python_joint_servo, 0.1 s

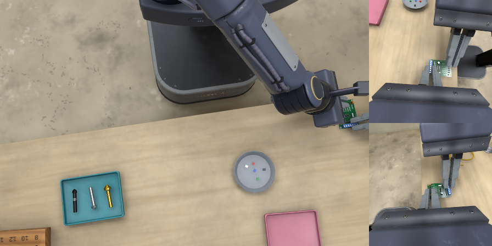R joints -33 51 -3 86 42 35 89, 472 192 27, 1 71 -71, 100 -2 0, 5. L joints 5 36 -12 82 23 68 65, 523 220 22, 0 -56 -83, -100 1 0, 7. Torso joints 421. Camera 592 -191 777, -17 3 -99, 15 99 1
right.servo_j([-0.572, 0.898, -0.051, 1.509, 0.736, 0.615, 1.545])
right.gripper.move(0.005)
left.servo_j([0.083, 0.633, -0.217, 1.431, 0.396, 1.186, 1.131])
left.gripper.move(0.007)
torso.move(0.421)

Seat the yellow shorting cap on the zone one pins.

right.servo_j([-0.571, 0.902, -0.050, 1.510, 0.737, 0.614, 1.543])
right.gripper.move(0.004)
left.servo_j([0.083, 0.634, -0.217, 1.431, 0.396, 1.184, 1.131])
left.gripper.move(0.000)
